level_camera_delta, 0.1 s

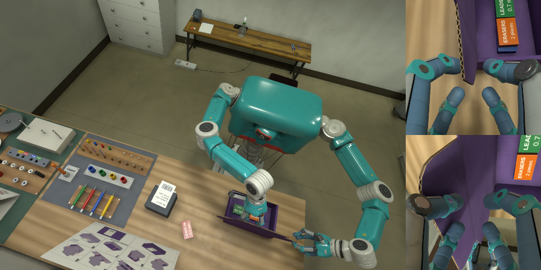R 259 812 139, 15 94 -31, 91 -1 40, 31, tips 0 -22 123, 23 0 123, 0 22 123, -22 0 123. L 457 899 64, -67 71 22, -23 -47 85, 31, tips 0 22 123, 23 0 123, 0 -22 123, -22 0 123. Base. Camera 1077, 7 85 52, 100 -8 0

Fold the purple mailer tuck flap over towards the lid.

R500501499500500500498t500502500i498500500m500498500r502500500 L500500500500500500498t500498500i499500500m500502500r502500500 B500500500
